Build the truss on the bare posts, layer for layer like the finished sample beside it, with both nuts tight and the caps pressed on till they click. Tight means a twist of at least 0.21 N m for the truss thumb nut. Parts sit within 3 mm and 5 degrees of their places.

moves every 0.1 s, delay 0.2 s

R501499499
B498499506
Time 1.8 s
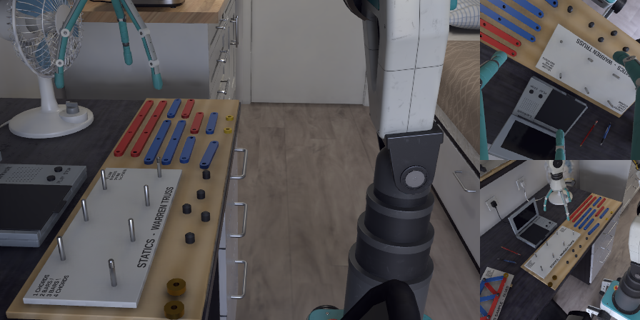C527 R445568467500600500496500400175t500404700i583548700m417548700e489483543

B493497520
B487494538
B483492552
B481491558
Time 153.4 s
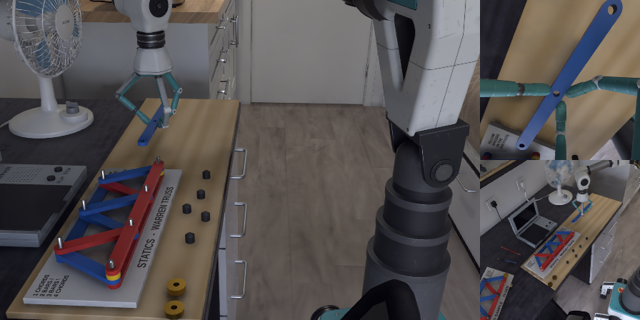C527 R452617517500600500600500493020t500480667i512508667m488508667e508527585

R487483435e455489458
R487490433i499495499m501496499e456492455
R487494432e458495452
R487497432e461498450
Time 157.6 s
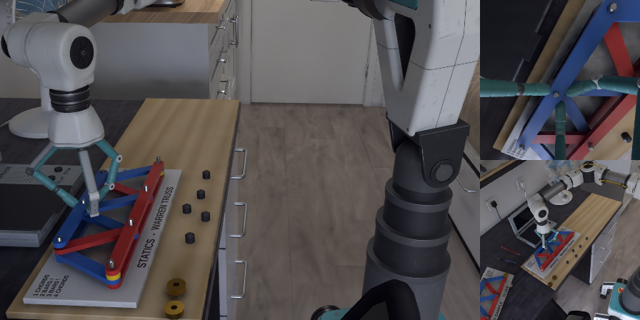C527 R435621432500600500600500495020t500479667i513508667m488508666e466529514

hold
Rt500505498i500497500m500497500
Rt500502499i500499500m500499500
Rt500499500i501500500m499500500
Ri501501500m499501500
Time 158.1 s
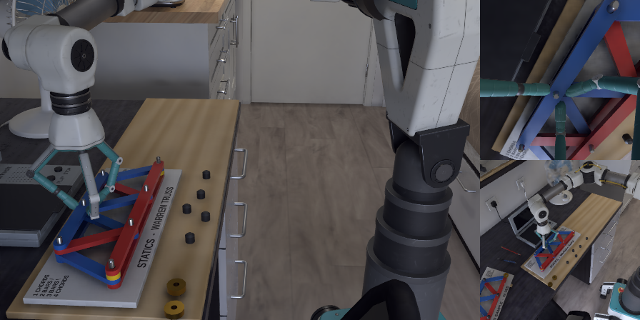C527 R436622432500600500600500495021t500479667i513508667m488508667e466530514

Rt500498500i502501500m498501500
Rt500498500i503501500m497501500
Rt500498500
Rt500499500i504502500m496502500
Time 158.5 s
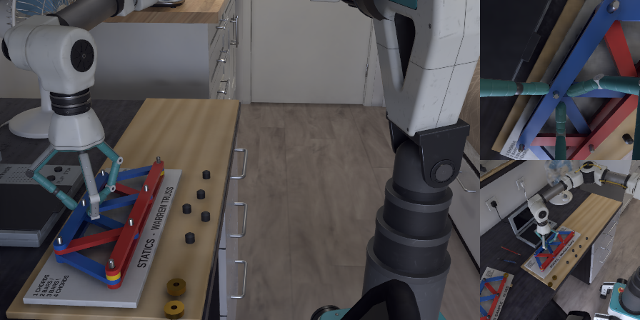C527 R436622432500600500600500495025t500477667i514509667m487509667e466530514

R501498500t500501500m496502500
R501494500t500502500
R501488500
R502481499m499500500e500490501
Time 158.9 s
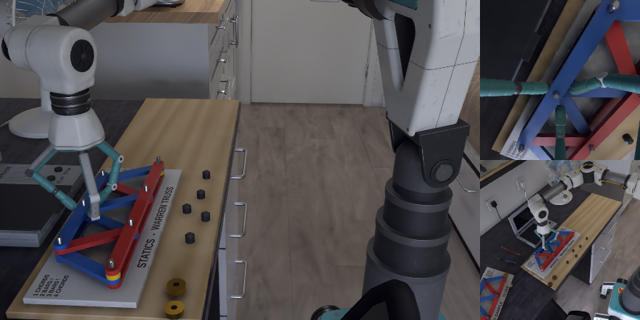C527 R436622432500600500600500495031t500476667i518511667m482511667e466530514

R502475499e501486503
R501471499
R501469499
R501469499
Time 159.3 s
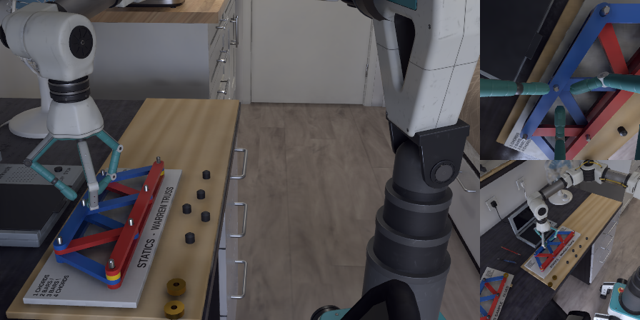C527 R436616432500600500600500495031t500478667i519511667m481511667e466527514

R501471499
R501479499
hold
hold
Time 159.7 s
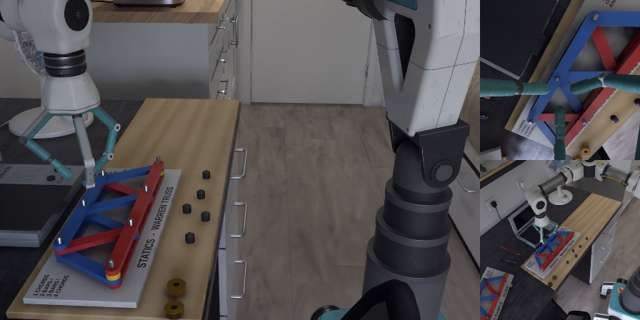C527 R435606432500600500600500495032t500478667i519511667m481511667e467522515

hold
Rt500500501i501500501m500500501
Rt500491511i507504511m493504511
Rt500468526i527515526m474515526
Rt500444529i548528530m452528530
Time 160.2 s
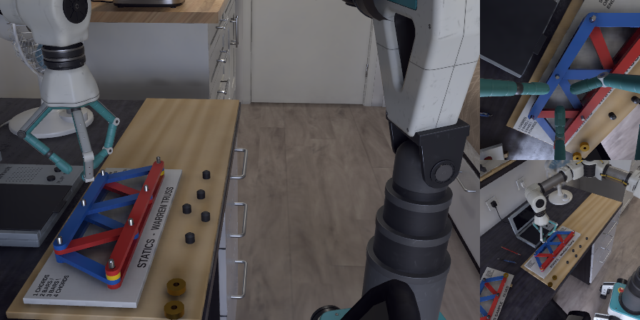C527 R436605432500600500600500495032t500477667i519511667m481511667e467520515

Rt500446518i552530518m448530518
hold
Rt500484499i514508499m486508499
Rt500493499
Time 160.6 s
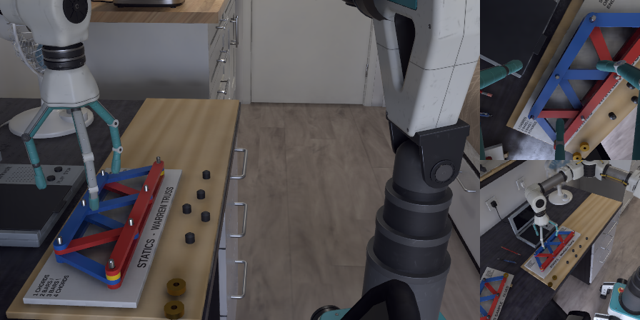C527 R436605432500600500600500495147t500420700i569540700m431540700e467520515

hold
R503499498500499500500t500504500i498499500m503498500
R508497491500496500500t500510500i493496500m508495500
R515496482500492500500t500512500i490494500m511494500
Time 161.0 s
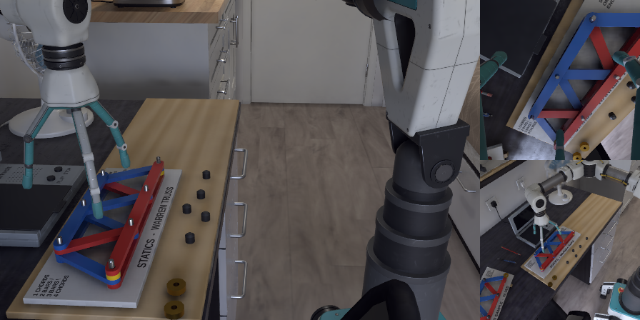C527 R436605432500600500600500495175t500404699i583548700m417548699e467520515

R521495474500486500500t500512500i490494500m510494500
R524496469500482500500t500512500i491495500m510494500
R526498467500479500500t500512500i491495500m510494500
R527499467500478500500t500512500i491495500m510494500
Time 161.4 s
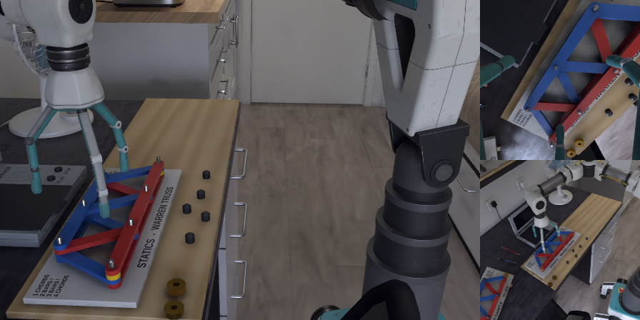C527 R439604428500600500600500503152t500418699i572542700m429541700e467520512

R527499467500478500500t500512500i490495500m511494500
R527499467500478500500t500512500i490494500m511494500
R527499466500478500500t500512500i491494500m511494500
R527499466500477500500t500512500i490494500m511494500
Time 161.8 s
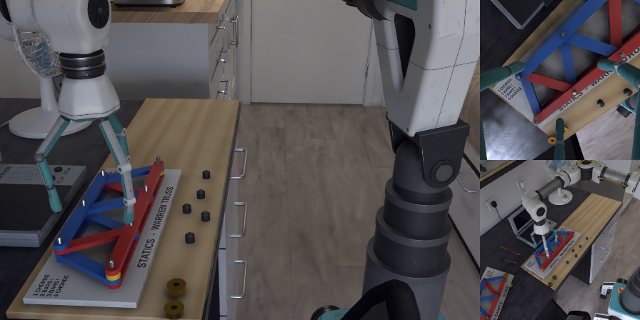C527 R448604417500600500596500528122t500435699i560535700m442533699e467520503

R527499466500477500500t500512500i490494500m511494500
R527499467500477500500t500512500i490494500m510494500
R526499467500478501500t500512500i490494500m510494500
R526499467499478501500t500512500i490494500m510494500
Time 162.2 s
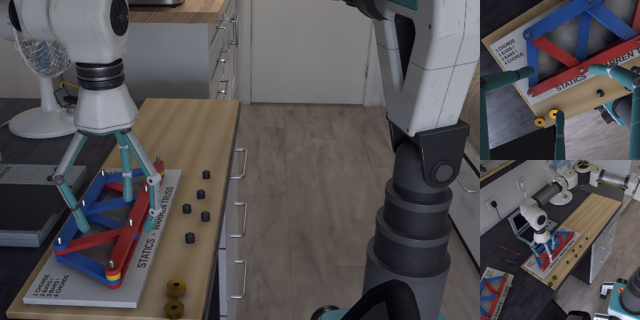C527 R457604406501600500585499552090t500451699i547527700m457525699e467521493

R526499467499478500500t500512500i489494500m510494500
R527499467500478500500t500512500i489494500m510494500
R527500467500478500500t500505500i489494500m510494500
R526502467500478500500t500505500i490494500m504497500
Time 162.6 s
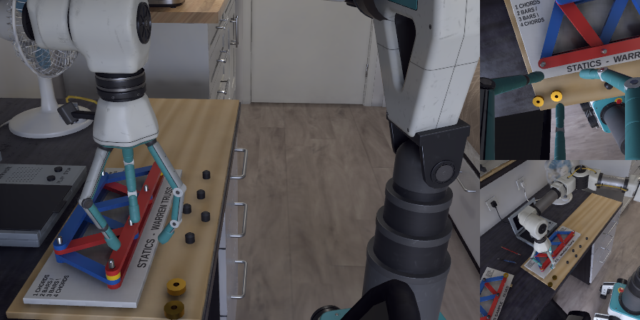C527 R465604395500600500569500573059t500467700i535520700m469518699e469521483

R525506469500480500500i495497500m504498500
R522511472500483500500i498499499
R516518480499488501500t500506499i493496498m509495498e506509482
R509523489t500501500i499499500m501500500
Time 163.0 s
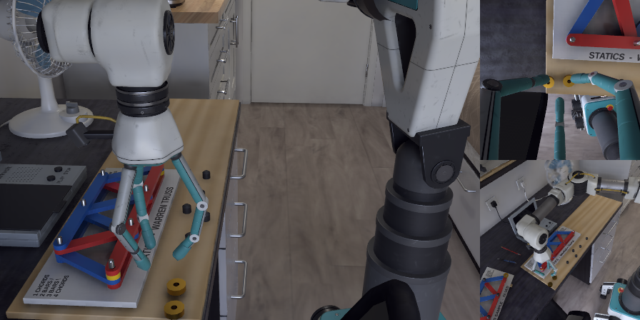C527 R474605384500600501548499588038t500475700i522513700m478513699e472523472

R504523496t500499500m498501500
R502520499m496502501
R502512499500500500500
hold
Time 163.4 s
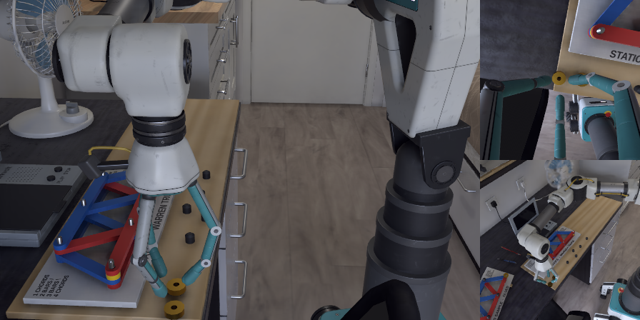C527 R478612379500600500538500592032t500478699i520511699m481511699e474526467

R501501500
hold
hold
hold
hold
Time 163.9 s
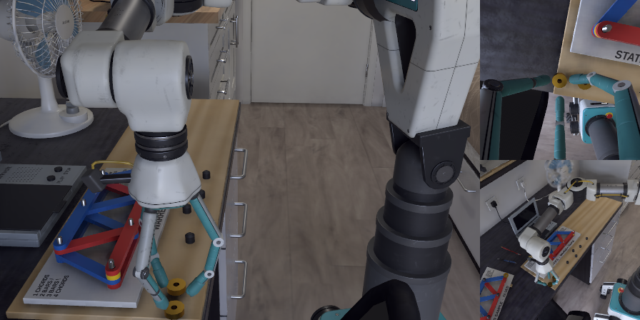C527 R478615379500600500538500592035t500476699i521512700m479512699e474528467

R501500500
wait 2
R501504500
R502510499
R502513499
R502514499
R501512499
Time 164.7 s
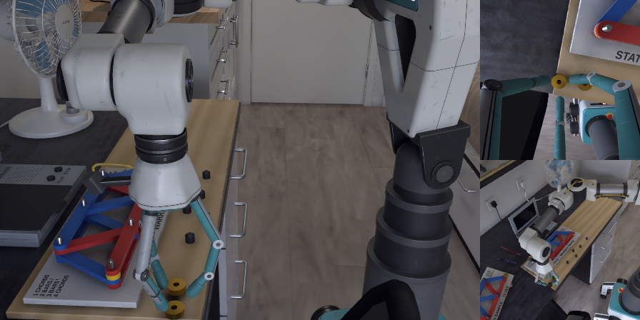C527 R478616379500600500538500592035t500476699i521512700m479512699e474529467

R501510499
R501508499
R501506500
R501504500
